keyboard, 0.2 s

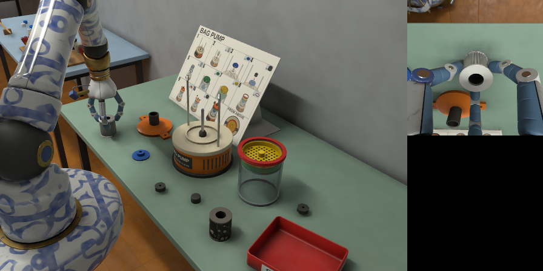R -313 610 1067, 0 100 0, -11 0 99, 47, tips 0 -30 146, 28 16 146, -28 16 146. Base. Camera 665, 0 53 85, 100 0 0

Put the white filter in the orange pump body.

> d1 r10 s1 x15 thumb 0 1 -1 index -2 -1 -1 middle 1 -1 -1
